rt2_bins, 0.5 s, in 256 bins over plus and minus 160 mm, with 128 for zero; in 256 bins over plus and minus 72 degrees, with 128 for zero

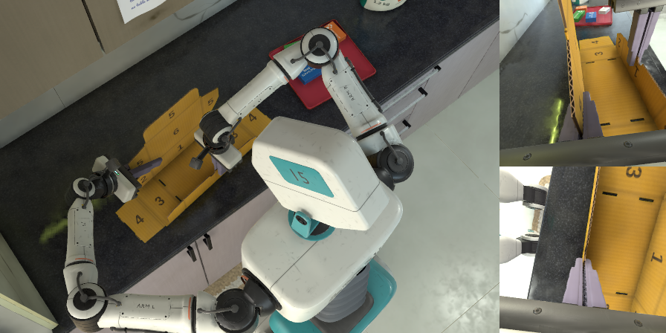R 398 -26 52, 0 0 -100, 100 1 0, 2. L 531 90 75, 1 -82 -57, -100 -1 0, 3. Base. Camera -130 371 1619, 28 -27 -92, -70 -71 0

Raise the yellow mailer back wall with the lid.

0 136 128 133 128 115 128 170 128 128 128 128 128 128 255 128 128 128
